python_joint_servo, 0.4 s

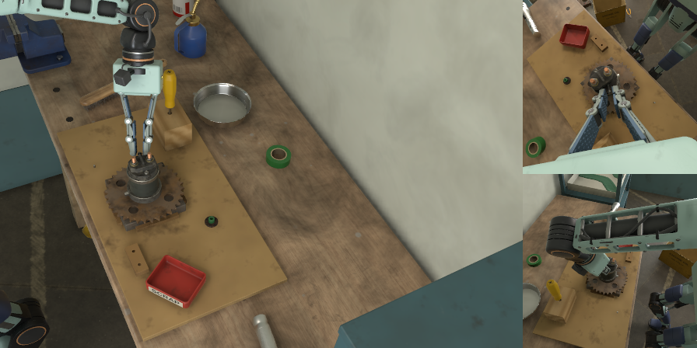R joints -55 42 -49 86 8 81 124, 477 101 144, -20 -42 -88, -90 43 -1, 14. Torso joints 357. Camera 225 -786 1125, 35 55 -76, 89 -46 8
arm.servo_j([-0.960, 0.736, -0.848, 1.504, 0.139, 1.407, 2.156])
arm.gripper.move(0.014)
torso.move(0.357)

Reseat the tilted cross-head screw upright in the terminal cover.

arm.servo_j([-0.960, 0.735, -0.848, 1.505, 0.140, 1.406, 2.156])
arm.gripper.move(0.000)
